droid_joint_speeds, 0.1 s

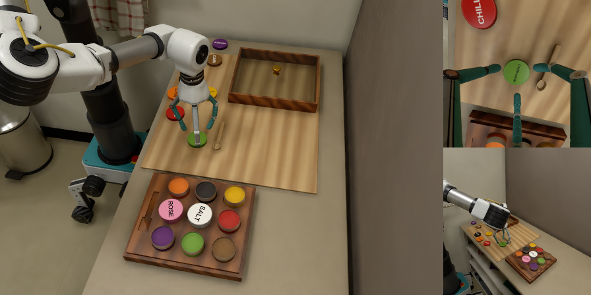R joints 59 58 -94 119 59 -73 81, 438 -247 48, 0 0 -100, 97 -24 0, 70, tips 0 -41 199, 36 21 200, -36 21 200. Torso joints 517. Base. Camera 650 -950 870, -12 62 -78, 98 19 -1

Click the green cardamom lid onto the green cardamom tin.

[-0.11, -0.05, -0.04, -0.12, -0.11, 0.11, 0.00, 0.60, 0.000, 0.000, 0.000, 0.000, 0.000, 0.000, 0.000, 0.000, 0.000, 0.000, 0.000, 0.000, 0.00]
